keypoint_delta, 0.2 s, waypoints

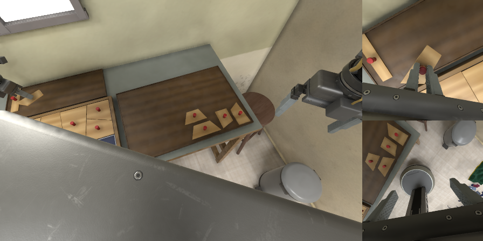R 296 340 180, 0 100 0, 93 0 -37, 110. L -668 579 420, 7 98 20, 93 0 -36, 15. Base. Camera 667, 0 89 46, 100 0 0

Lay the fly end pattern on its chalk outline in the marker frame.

R501500501 L484500453484500513491500492 B500500500
